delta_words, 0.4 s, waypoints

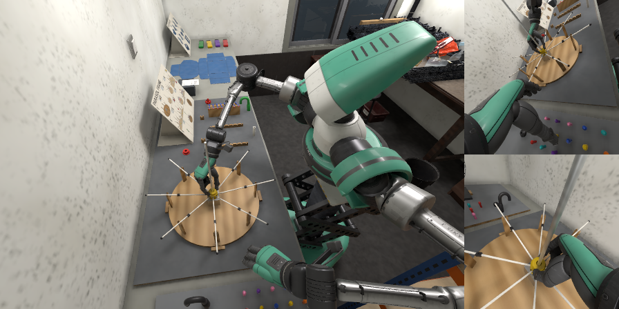R -95 727 490, 26 91 -33, -78 -1 -62, 14, tips 15 26 124, 15 65 125, 7 44 63, -10 42 56, -22 41 51. L 91 650 180, 0 100 -1, 68 0 -73, 96, tips 15 12 123, 21 -106 124, 4 -106 125, -12 -107 122, -28 -104 102. Base. Camera 826, -1 73 69, 100 2 0

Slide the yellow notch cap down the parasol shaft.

R right 2 down 1 away 1 cw 34 close 14t501514496i502487496m500500500r500499501l501500501 L away 1 ccw 1 B500499500
